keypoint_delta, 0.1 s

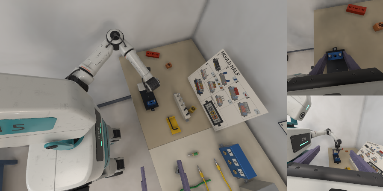R 72 571 -26, -16 7 98, 98 8 15, 128. L 15 860 476, -15 87 46, 95 0 32, 67. Base. Camera 1780, 1 91 42, 100 -1 0

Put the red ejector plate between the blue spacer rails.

L500497500506499502495499498
